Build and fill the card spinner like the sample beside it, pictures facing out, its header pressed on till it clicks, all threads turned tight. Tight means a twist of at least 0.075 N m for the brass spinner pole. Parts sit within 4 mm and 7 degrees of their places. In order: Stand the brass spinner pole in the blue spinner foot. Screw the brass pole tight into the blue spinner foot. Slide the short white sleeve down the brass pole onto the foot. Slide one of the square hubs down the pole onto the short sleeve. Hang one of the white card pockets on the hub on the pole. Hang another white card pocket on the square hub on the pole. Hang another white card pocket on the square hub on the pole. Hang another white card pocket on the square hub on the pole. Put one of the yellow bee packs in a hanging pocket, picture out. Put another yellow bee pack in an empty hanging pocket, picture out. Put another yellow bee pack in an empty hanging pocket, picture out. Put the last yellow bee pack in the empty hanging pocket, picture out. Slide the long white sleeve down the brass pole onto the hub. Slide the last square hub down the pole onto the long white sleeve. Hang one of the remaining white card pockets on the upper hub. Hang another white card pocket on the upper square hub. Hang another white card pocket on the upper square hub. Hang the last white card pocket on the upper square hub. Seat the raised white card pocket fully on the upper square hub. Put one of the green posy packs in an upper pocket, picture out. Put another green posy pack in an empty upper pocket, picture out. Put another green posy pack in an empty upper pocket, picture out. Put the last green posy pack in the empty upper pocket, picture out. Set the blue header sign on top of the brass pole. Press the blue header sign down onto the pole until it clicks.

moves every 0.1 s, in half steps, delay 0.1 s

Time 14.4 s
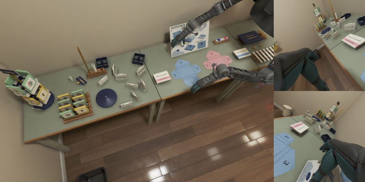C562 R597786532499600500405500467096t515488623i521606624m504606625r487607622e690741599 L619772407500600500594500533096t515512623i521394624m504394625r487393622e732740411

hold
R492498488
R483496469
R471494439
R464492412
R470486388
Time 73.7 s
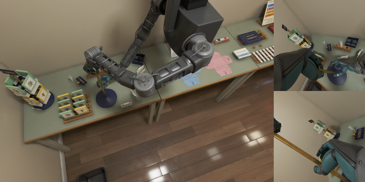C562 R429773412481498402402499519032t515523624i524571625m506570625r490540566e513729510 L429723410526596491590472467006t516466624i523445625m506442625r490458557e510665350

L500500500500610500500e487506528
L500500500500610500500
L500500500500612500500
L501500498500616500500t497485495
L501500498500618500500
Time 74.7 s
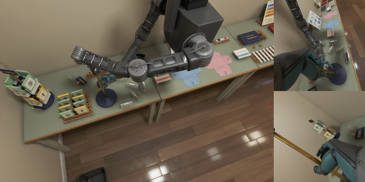C562 R429773412481498402402499519032t515523624i524571625m506570625r490540566e513730510 L430723410479596481432472432006t517465624i523445625m506442625r490457556e502665374

L499500498498594499500
L498500501498564499500e499486525
L498500501498530501500
L499500502
Lt496486495i499507498m500510496
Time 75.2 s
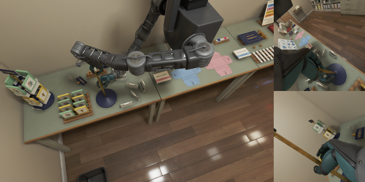C562 R429773412481498402402499519032t515523624i524571625m506570625r490540566e514730510 L430723409472596497404472491006t516465624i523445625m506442625r490457556e501662382

L498500501500500500500
hold
hold
L499500502
hold
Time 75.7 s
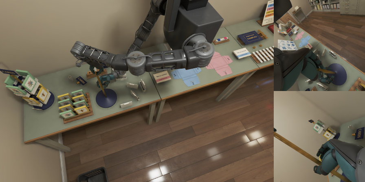C562 R429773412481498402402499519032t515523624i524571625m506570625r490540566e514730510 L430723409472596498404472492006t514465624i524446625m506441625r490457556e501662382

Lt499492498i499503499m500506498
Lt500499500i500501500m500501500
Lt500502500i500498500m500498500
Lt500504500i500496500m500496500
Lt500507500i501490500m500493500r500501502
Lt500505500i500489500m500494500r500501505
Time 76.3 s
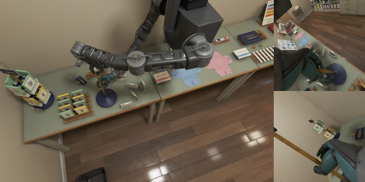C562 R429773412481498402402499519032t515523624i524571625m506570625r490540566e514730510 L430723409472596498404472492013t514468624i524442625m506438625r490457556e501662382

Lt501502500m500497500r500502506
Li499498500r500502506
L500500500500486500500t501500500r500501505
L499500502500460500500
L499500504498430501500i500501500
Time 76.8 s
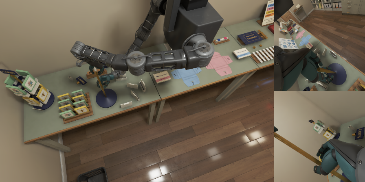C562 R429773412481498402402499519032t515523624i524571625m506570625r490540566e514730510 L430723410472596496405472485023t515472624i524434625m506434625r490460565e501662382

L497500505500404500500r500500501
L495500504500388500500e509510450
L494500502500380500500
L494500502500380500500
L496502499502380501500e520510420
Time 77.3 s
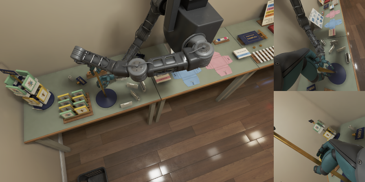C562 R429773412481498402402499519032t515523624i524571625m506570625r490540566e514730510 L429723410486596475452471417023t515472624i524434625m506434625r490460566e502665373

L496500499502380501500
L495500497502382499500
L496500499502384499500
L497500497500388500500
L497500497500390500500e517486462
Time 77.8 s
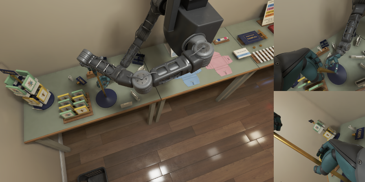C562 R429773412481498402402499519032t515523624i524571625m506570625r490540566e514730510 L429723409514596476547472416023t515472624i524434625m506434625r490460566e508667356

L497500497502390499500
L499500496502390499500e508504485
L501500496500388500500
L501500498500386500500
L499498498501384502500
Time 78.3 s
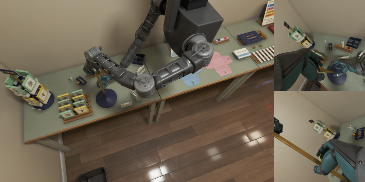C562 R429773412481498402402499519032t515523624i524571625m506570625r490540566e514730510 L429723409528596498596472491023t515472624i524434625m506434625r490460566e510666350

L501500498500382500500
L503500497500392500500e486498531
L502500499500410500500
L501500498500442500500
hold
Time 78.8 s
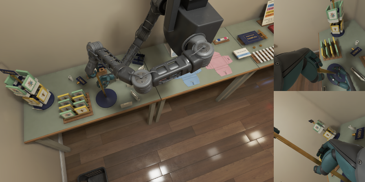C562 R429773412481498402402499519032t515523624i524571625m506570625r490540566e514730510 L429723409518596521567472569023t515472624i524434625m506434625r490460566e508666356

hold
hold
Lt500497500i500504500m500504500
Lt500496500i500505500m500505500
Lt500496500i500506500m500505500
Lt500496500i500506500m500505500
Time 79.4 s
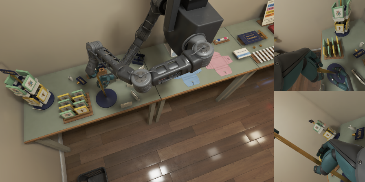C562 R429773412481498402402499519032t515523624i524571625m506570625r490540566e514730510 L430723409518596522563472572017t515470624i524437626m506437625r490460566e507666357

Lt500497500i500506500m500505500
Lt500496500i500506500m500505500
Lt500499499i499502499m500501499
Lt500492498i499504498m500504498r500500499
Lt501486495i498506497m500506496r500500497
Lt502483494i498508497m499508496
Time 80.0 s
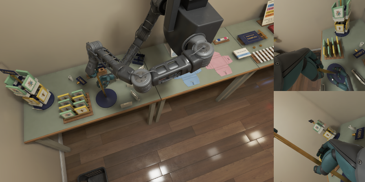C562 R429773412481498402402499519032t515523624i524571625m506570625r490540566e514730510 L429723409518596522563472572009t515467624i524444626m506442625r490460566e507666357

Lr500500497
L498500501500522500500t501484495m499510496r500500497
L498500501500550500500i499508497m500509496
L498500501500582500500r500500497e511492470
L497500503500606500500
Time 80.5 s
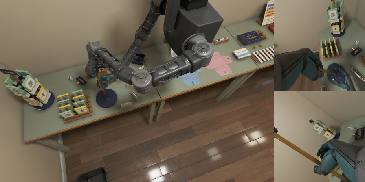C562 R429773412481498402402499519032t515523624i524571625m506570625r490540566e514730510 L429723409521596519574472561007t515465624i524444625m506442625r490460561e508666356

L497500505500616500500r500499497
L499500504502616499500
L499500502502614499500e506504490
L499500502500612500500r500499498
L501500502500610500500
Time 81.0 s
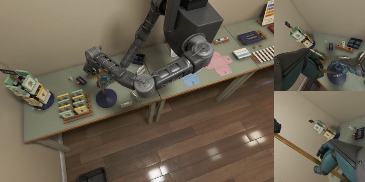C562 R429773412481498402402499519032t515523624i524571625m506570625r490540566e514730510 L429723409527596493593472474006t516465624i524445625m506442625r490459557e510667350

L501500502500610500500
L501500502500610500500
L502500501500612500500
L502500501500614500500
L502500501498618501500e474488565
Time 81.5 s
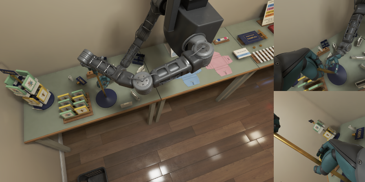C562 R429773412481498402402499519032t515523624i524571625m506570625r490540566e514730510 L429723409509596474532473409006t517465624i525444625m506443625r490458556e508669357

L504500499498620501500t498484494i497509497m500507497r500499500
L504500499498622499500e477472577
L504500499498622499500
L503500497498620499500e486474572
L505500496498616501500
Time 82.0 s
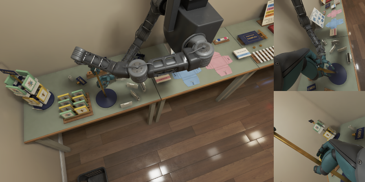C562 R429773412481498402402499519032t515523624i524571625m506570625r490540566e514730510 L429723410481596479438472427006t517464624i525443626m506444625r490457556e502665373

L503500495498602501500t497485494i497511496m500506497
L501502496498578499500
L501500498496544499500
L500500500
L500500500498502501500t496486495i498510496m500505498
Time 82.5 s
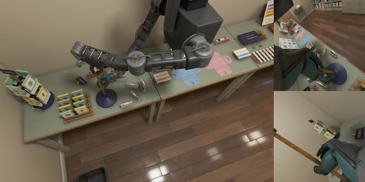C562 R429773412481498402402499519032t515523624i524571625m506570625r490540566e514731510 L430723410472596498405472490006t517465624i524443626m506444625r490457556e501663381

Lt495490496i498508497m500503499
Lt497493498i499505498m500502499
Lt500498500i499501500m500501500
Lt502501500i500498500m500499500
Lt502503500i500496500m500496500
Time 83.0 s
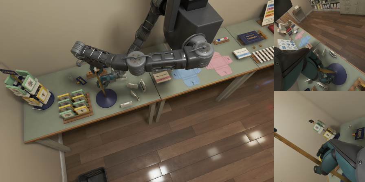C562 R429773412481498402402499519032t515523624i524571625m506570625r490540566e514731510 L430723410472596498405472491008t516466624i524442626m506444625r490457556e501663381

Lt501506500i500491500m500492500r500500501
Lt499507500i500491499m500491500r500501505
Lt498503500i499495500m500495501
Li499499500r500501505
L500500500500492500500t499500500r500501505
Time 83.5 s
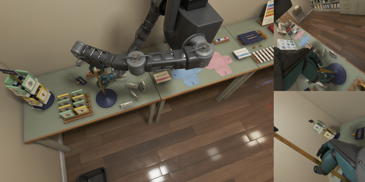C562 R429773412481498402402499519032t515523624i524571625m506570625r490540566e514731510 L430723410471596497405471491023t516472624i524433625m506434625r490458560e501663382

L500500500500466500500i500501500r500501504
L498500501500436500500r500501503
L497500503500408500500r500501502e505504472
L497500503500390500500
L496500501500382500500
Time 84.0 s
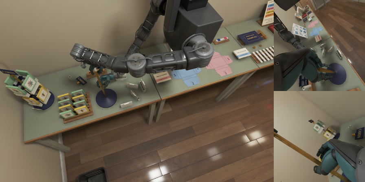C562 R429773412481498402402499519032t515523624i524571625m506570625r490540566e514730510 L430723410476596484420471447023t515472624i524434626m506435626r490460566e501664379

L494502502502380499500e517510427
L494500502502378499500
L494498500500380500500
L496500499500382500500
L496500499501384502500e521494440
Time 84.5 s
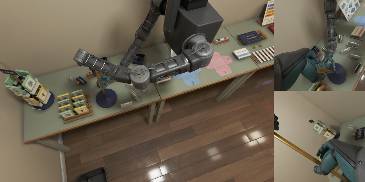C562 R429773412481498402402499519032t515523624i524571625m506570625r490540566e514730510 L429723409502596471506471404023t515472624i524434626m506435626r490460566e505666362

L497502497502386501500
L497500497502390499500
L499502496502390499500e509478473
L497500497500390500500e508490483
L498498494500388500500
